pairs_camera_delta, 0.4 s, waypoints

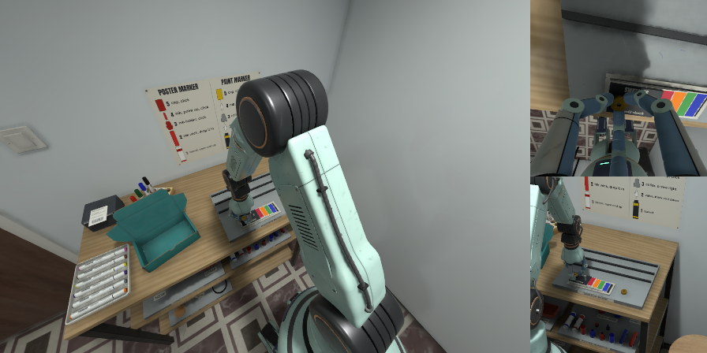R -90 176 750, 0 70 71, 99 -10 10, 18, tips 0 -16 146, 15 8 147, -14 9 146. Base. Camera 713, 0 -71 -70

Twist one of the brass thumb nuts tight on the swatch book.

position x=+0 y=+0 z=+0 rotation rx=+0.0 ry=+0.1 rz=+0.1 grip=+2 thumb thumb_x=+0 thumb_y=-2 thumb_z=+0 index index_x=+2 index_y=+1 index_z=+0 middle middle_x=-2 middle_y=+1 middle_z=+0
